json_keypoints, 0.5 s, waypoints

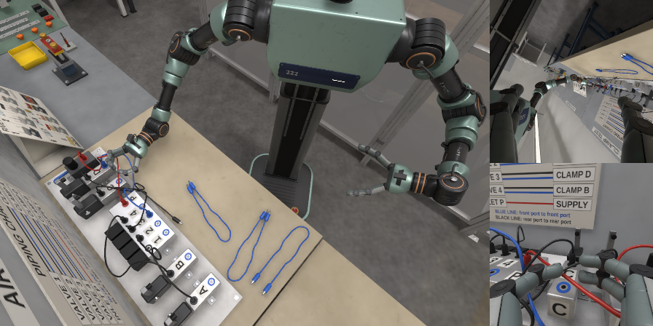R 425 -628 926, 95 -32 -2, -32 -94 10, 18, tips 0 -19 129, 12 18 130, -12 15 130. L 301 188 1059, -23 -91 -34, 93 -10 -36, 126, tips 0 75 145, 12 -74 147, -12 -74 147. Base. Camera 778 -81 1780, -50 -10 -86, -22 97 2
{"right": {"points": [311.5, -589.3, 929.1, 431.3, -609.5, 924.5, 419.2, -645.7, 928.4], "thumb": [0.0, -18.9, 129.2], "index": [11.5, 17.6, 130.3], "middle": [-11.5, 15.5, 129.8]}, "left": {"points": [329.3, 297.0, 1100.3, 369.1, 180.7, 1032.4, 233.8, 195.1, 1085.6], "thumb": [0.0, 75.1, 145.5], "index": [11.5, -74.1, 146.5], "middle": [-11.5, -74.1, 146.5]}, "base": [0.0, 0.0, 0.000]}

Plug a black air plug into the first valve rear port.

{"right": {"points": [293.9, -552.9, 935.1, 424.2, -508.6, 922.0, 399.2, -630.9, 979.0], "thumb": [0.0, -68.8, 145.2], "index": [11.5, 66.8, 146.5], "middle": [-11.5, 67.0, 146.3]}, "left": {"points": [328.7, 296.5, 1100.2, 368.6, 180.3, 1032.2, 233.2, 194.6, 1085.3]}, "base": [-0.1, 0.0, -0.001]}
